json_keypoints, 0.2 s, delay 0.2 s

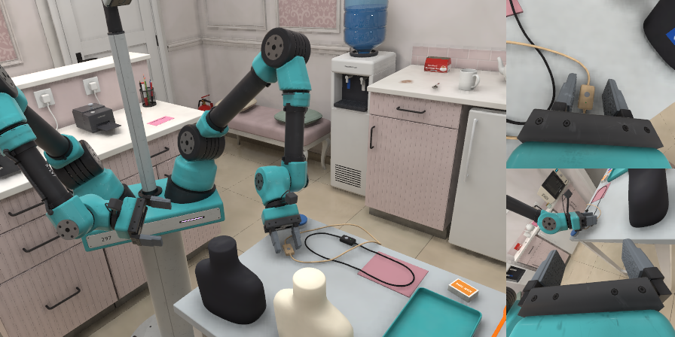R 468 27 133, 32 93 -19, 80 -37 -47, 94. L 545 331 27, 77 -5 -64, -7 -100 0, 44. Camera 1378 42 688, -87 22 -44, 28 96 -8
{"right": {"points": [429.4, -84.2, 156.1, 422.3, 48.4, 160.0, 513.8, 5.8, 106.9]}, "left": {"points": [453.2, 337.9, 103.8, 543.1, 299.3, 27.1, 547.6, 363.5, 27.2]}}

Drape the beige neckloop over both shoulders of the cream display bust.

{"right": {"points": [429.5, -84.3, 156.0, 422.4, 48.3, 160.0, 513.8, 5.8, 106.9]}, "left": {"points": [453.2, 337.6, 96.8, 544.1, 313.1, 20.3, 546.7, 349.2, 20.3]}}
